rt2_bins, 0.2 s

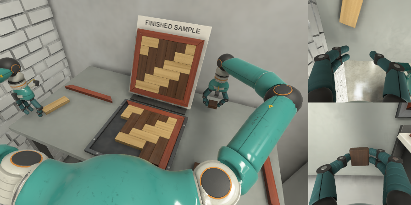R 590 -365 72, 1 -2 -100, 26 96 -1, 39, tips 0 -29 145, 12 28 146, -12 28 146. L 444 482 74, -2 0 -100, -30 -95 1, 49, tips 0 33 145, 12 -33 147, -12 -32 147. Base. Camera -117 -88 680, 75 3 -66, 6 -100 3

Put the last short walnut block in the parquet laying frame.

0 96 163 128 130 127 127 206 128 127 128 128 129 128 128 129 128 128 128 128 128 128 128 156 128 128 128 128 128 128 128 128 128 128 128 128
